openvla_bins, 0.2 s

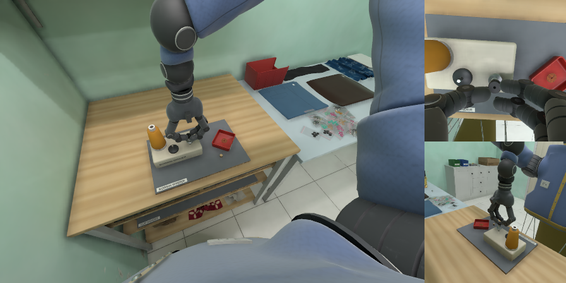R -83 -14 581, 0 63 78, 93 -28 23, 7, tips 0 -18 159, 15 16 160, -15 8 159. Camera 546, 0 -63 -78

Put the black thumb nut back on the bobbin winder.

128 128 128 128 128 128 0 128 128 128 128 128 128 128 128 128
